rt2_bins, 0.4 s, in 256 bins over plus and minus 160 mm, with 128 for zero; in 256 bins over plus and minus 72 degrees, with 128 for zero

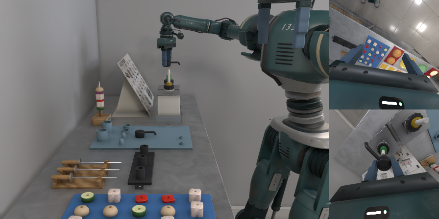R 314 -602 1123, 0 -1 -100, 69 73 -1, 36. L 352 348 1294, 0 0 -100, 0 100 0, 110. Base. Camera 763 942 1341, -26 -93 -27, -96 27 0

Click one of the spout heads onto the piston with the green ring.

0 123 134 121 128 128 128 189 128 128 128 128 128 128 0 128 128 128
